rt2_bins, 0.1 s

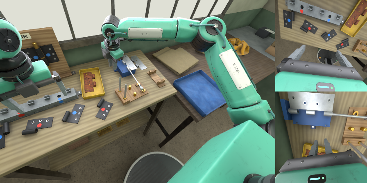R 695 -19 89, 5 0 -100, -99 -16 -4, 22. L 555 296 196, 0 0 -100, 0 -100 0, 110. Base. Camera 240 216 552, 42 -43 -80, -58 -80 12

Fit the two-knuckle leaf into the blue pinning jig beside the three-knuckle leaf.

0 129 114 128 128 127 94 204 128 128 128 128 128 128 0 128 128 128
